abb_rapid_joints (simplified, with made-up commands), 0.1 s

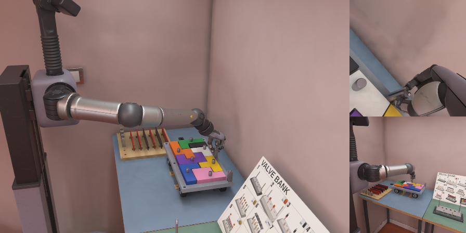R joints 91 33 70 60 -101 -40 37, 687 -183 115, 2 1 -100, 100 2 2, 5, tips 13 26 104, 13 51 105, 6 38 54, -8 35 49. Torso joints 814. Base. Camera 232 -1395 873, 20 88 -42, 98 -22 1
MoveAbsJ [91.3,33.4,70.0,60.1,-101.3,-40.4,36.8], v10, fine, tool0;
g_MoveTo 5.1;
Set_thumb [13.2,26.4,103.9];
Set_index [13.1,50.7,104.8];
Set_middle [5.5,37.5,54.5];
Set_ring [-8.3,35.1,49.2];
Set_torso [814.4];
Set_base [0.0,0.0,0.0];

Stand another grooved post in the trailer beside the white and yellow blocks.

MoveAbsJ [88.9,33.6,72.1,59.7,-103.7,-39.8,37.2], v100, fine, tool0;
g_MoveTo 0.0;
Set_thumb [14.0,30.2,102.8];
Set_index [14.2,46.8,103.6];
Set_middle [5.5,37.6,54.2];
Set_ring [-8.3,35.1,49.3];
Set_torso [820.1];
Set_base [-0.1,0.0,0.0];
